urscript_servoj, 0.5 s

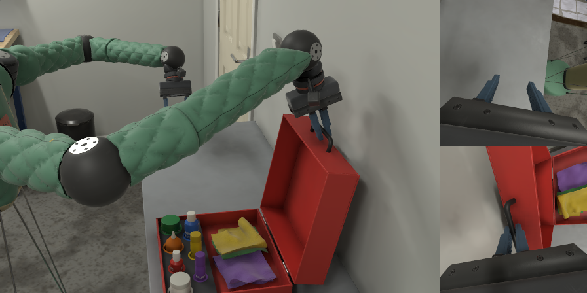R joints 104 49 -87 82 -94 87 -58, 945 -388 350, 34 0 -94, -94 0 -34, 10. L joints 73 67 -71 120 106 -71 -41, 658 248 145, 0 -53 -85, -100 0 0, 59. Torso joints 603. Base. Camera 532 -1376 831, 15 88 -45, 99 -17 1
servoj([1.8117, 0.8581, -1.5212, 1.4299, -1.6390, 1.5215, -1.0037]) # right
rq_move(232) # right
servoj([1.2806, 1.1616, -1.2372, 2.0876, 1.8485, -1.2385, -0.7071]) # left
rq_move(119) # left
set_torso([0.603])
set_base([0.000, 0.000, 0.0000])

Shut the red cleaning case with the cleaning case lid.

servoj([1.8171, 0.8806, -1.5165, 1.4723, -1.6364, 1.5322, -0.9854]) # right
rq_move(239) # right
set_base([0.000, 0.000, 0.0001])
